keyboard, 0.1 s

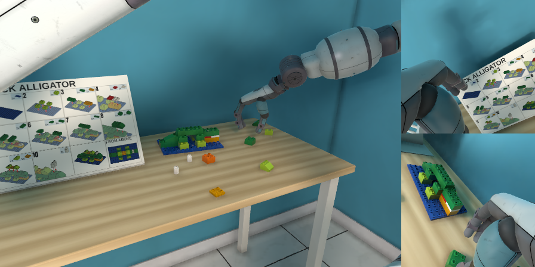R 188 389 1064, -4 100 3, -83 -5 56, 48, tips 21 24 153, 30 92 154, 5 92 154. L -411 65 672, 0 100 0, 53 0 -85, 119, tips 21 14 152, 30 -130 154, 6 -130 154. Base. Camera 1199, 0 37 93, 100 -1 0

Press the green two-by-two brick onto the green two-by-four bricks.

R> d1 f2
